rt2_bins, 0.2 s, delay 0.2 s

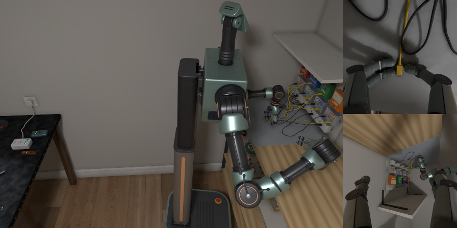R 476 -178 286, 30 76 -58, -93 36 0, 126, tips 0 -75 146, 12 74 147, -12 74 147. L 429 340 -1, 0 0 -100, 26 -97 0, 16, tips 0 17 129, 12 -16 130, -12 -16 130. Base. Camera -70 -1085 1096, -9 79 -60, 99 11 0

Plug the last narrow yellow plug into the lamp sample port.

0 128 128 128 128 128 128 0 128 128 128 128 128 128 128 128 128 128 128 128 128 128 128 246 128 127 128 128 130 128 128 130 128 128 128 128
